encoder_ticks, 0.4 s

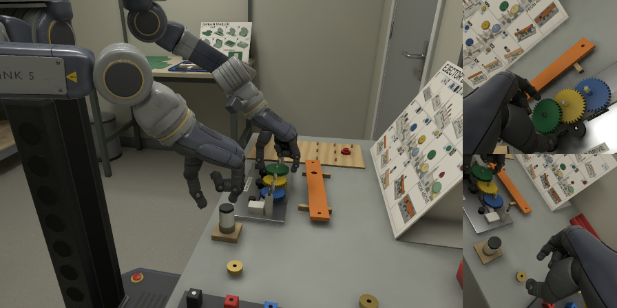R joints 89 92 -96 119 89 -47 0, 407 -272 137, -1 1 -100, 86 51 0, 20, tips 15 22 124, 15 72 125, 6 43 74, -10 40 66, -21 39 59. L joints 23 56 -87 103 22 -90 73, 470 20 55, 0 0 -100, -100 0 0, 39, tips 15 -9 124, 15 -84 126, 7 -43 74, -10 -41 64, -21 -39 59. Torso joints 567. Base. Camera 545 -718 426, -22 88 -42, 97 24 -2
3055,3091,951,3400,3057,1518,2047,20,15,22,124,15,72,125,6,43,74,-10,40,66,-21,39,59,2310,2690,1062,3223,2297,1025,2884,39,15,-9,124,15,-84,126,7,-43,74,-10,-41,64,-21,-39,59,567,0,0,2048

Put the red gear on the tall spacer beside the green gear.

3055,3092,952,3400,3058,1517,2048,20,15,22,124,15,72,125,6,43,74,-10,40,66,-21,39,59,2410,2748,1111,3217,2398,1087,2736,22,15,-21,124,15,-72,126,7,-43,74,-10,-41,66,-21,-39,59,567,0,0,2048
